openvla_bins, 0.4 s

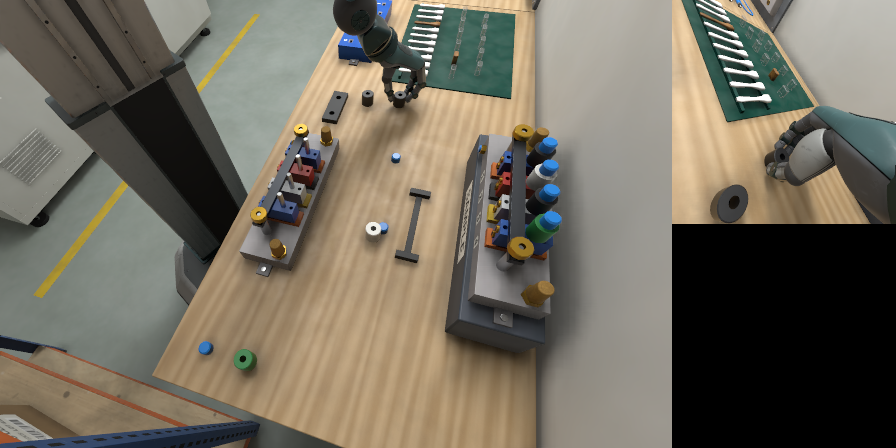R 150 -301 744, 5 51 86, 97 -22 7, 21, tips 16 27 125, 21 63 125, 4 63 126. Base. Camera 524, -5 -50 -86

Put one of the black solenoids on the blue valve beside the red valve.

98 143 96 129 134 138 16 128 130 127 127 127 128 128 127 127 128 128 128
